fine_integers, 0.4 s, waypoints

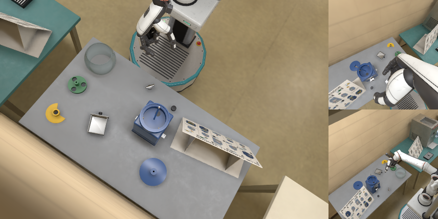R 576 135 1268, 4 63 -78, 58 -65 -49, 47, tips 22 19 177, 21 112 178, 9 62 106, -14 58 94, -30 56 84. Base. Camera 1108 319 2263, -31 -4 -95, -53 84 14
57579,13506,126770,-23769,-7456,-3100,4692,2170,1864,17657,2123,11176,17785,891,6197,10551,-1390,5753,9362,-2998,5587,8449,0,0,0

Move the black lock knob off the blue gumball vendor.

58072,19546,111325,-20730,-5586,-4919,4532,2166,2057,17647,2086,11210,17781,839,6196,10563,-1389,5695,9393,-2997,5486,8455,-19,-19,3
